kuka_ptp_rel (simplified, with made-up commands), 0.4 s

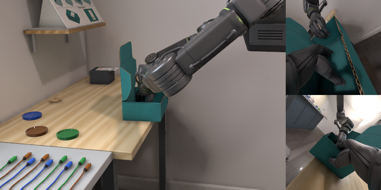R joints 57 30 -81 41 142 -81 -117, 512 -158 818, -10 44 -89, -25 86 45, 15, tips 14 35 102, 18 62 105, 3 62 104, -10 61 102, -23 63 92. L joints 46 24 -77 87 48 -43 -1, 490 -23 793, 6 0 -100, -46 89 -3, 81, tips 12 11 102, 18 -89 104, 3 -89 105, -11 -90 102, -24 -88 86. Torso joints 760. Base. Camera 20 1153 1221, 37 -89 -28, -93 -38 -3

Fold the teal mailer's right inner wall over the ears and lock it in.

R: PTP_REL {A1 2.43, A2 3.74, A3 -3.81, A4 11.38, A5 -7.01, A6 9.68, A7 8.13}
R: GRIP(0.0)
R: SET_little({little_x 0.1, little_y -2.2, little_z 0.1})
L: PTP_REL {A1 0.06, A2 -0.10, A3 -0.02, A4 -0.28, A5 0.23, A6 0.08, A7 -0.21}
L: GRIP(72.2)
L: SET_thumb({thumb_x 1.4, thumb_y 0.8, thumb_z 0.0})
L: SET_middle({middle_x -0.1, middle_y -1.1, middle_z 0.2})
